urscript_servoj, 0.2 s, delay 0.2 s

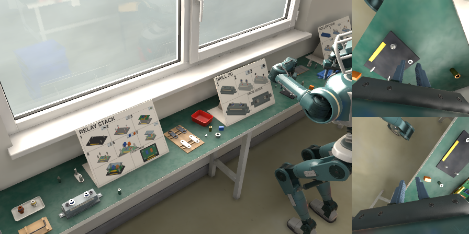R joints 117 85 -105 135 -80 97 -84, 301 -319 130, 1 0 -100, 72 69 1, 28. L joints 96 -5 -104 71 98 -70 19, 475 -122 45, 9 -12 -99, 83 56 1, 28. Torso joints 266. Base. Camera -551 1588 1229, 63 -48 -61, -61 -79 0
servoj([2.0409, 1.4766, -1.8251, 2.3518, -1.3923, 1.6868, -1.4582]) # right
rq_move(191) # right
servoj([1.6778, -0.0909, -1.8223, 1.2334, 1.7035, -1.2163, 0.3299]) # left
rq_move(191) # left
set_torso([0.266])
set_base([0.000, 0.000, 0.0000])

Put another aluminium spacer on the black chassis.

servoj([2.0398, 1.4762, -1.8259, 2.3517, -1.3935, 1.6856, -1.4580]) # right
servoj([1.8005, 0.1374, -1.8244, 1.5810, 1.7260, -1.2236, 0.4868]) # left
set_base([0.000, 0.000, 0.0001])
